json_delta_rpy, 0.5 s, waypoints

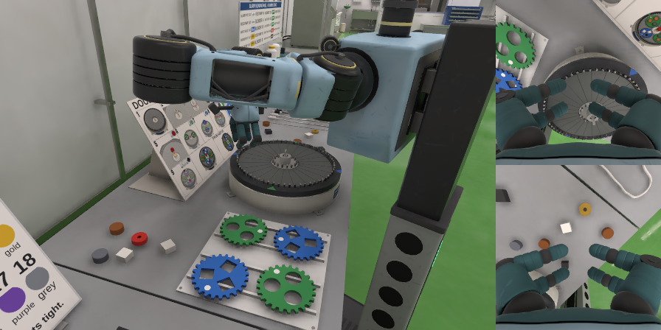R 379 -378 135, 0 0 -100, -57 -82 0, 24, tips 19 -20 109, 19 20 109, -19 20 109, -19 -20 109. L 325 156 147, 1 -1 -100, 81 -59 1, 28, tips 19 22 109, 19 -22 109, -19 -22 109, -19 22 109. Base. Camera -170 751 503, 55 -69 -47, -77 -64 3

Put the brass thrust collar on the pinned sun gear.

{"right": {"position": {"x": 25.4, "y": -33.4, "z": -70.8}, "rotation": {"roll": -0.3, "pitch": -0.2, "yaw": -3.1}, "grip": 0.22, "thumb": {"thumb_x": 0.0, "thumb_y": -0.5, "thumb_z": 0.4}, "index": {"index_x": 0.0, "index_y": -0.5, "index_z": 0.6}, "middle": {"middle_x": 0.0, "middle_y": -0.5, "middle_z": 0.6}, "ring": {"ring_x": 0.0, "ring_y": 0.5, "ring_z": 0.6}}, "left": {"position": {"x": 15.7, "y": 153.6, "z": 7.6}, "rotation": {"roll": 0.6, "pitch": 0.0, "yaw": 0.0}, "thumb": {"thumb_x": 0.0, "thumb_y": -0.2, "thumb_z": -0.1}, "index": {"index_x": 0.0, "index_y": -0.1, "index_z": -0.1}, "middle": {"middle_x": 0.0, "middle_y": -0.1, "middle_z": -0.1}, "ring": {"ring_x": 0.0, "ring_y": 0.1, "ring_z": -0.1}}, "base": {"forward": -0.1, "left": -0.1, "turn_left": 0.0}}
